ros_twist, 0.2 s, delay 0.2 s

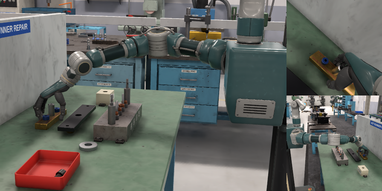R 716 -116 17, -1 7 -100, 98 20 0, 57, tips 15 11 124, 21 83 125, 4 84 125, -13 85 122, -27 85 109. Base. Camera 172 1201 450, 15 -96 -24, -99 -16 2

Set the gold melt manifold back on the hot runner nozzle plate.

twist: {linear: {x: 0.000, y: 0.000, z: 0.000}, angular: {x: 0.00, y: 0.00, z: 0.00}}
gripper: {position: 0.050}
thumb: {thumb_x: 0.000, thumb_y: 0.032, thumb_z: 0.000}
index: {index_x: 0.000, index_y: -0.029, index_z: 0.000}
middle: {middle_x: 0.000, middle_y: -0.024, middle_z: -0.001}
ring: {ring_x: 0.000, ring_y: -0.029, ring_z: 0.000}
little: {little_x: 0.000, little_y: -0.025, little_z: 0.000}
cmd_vel: {linear: {x: 0.000, y: 0.000}, angular: {z: 0.00}}
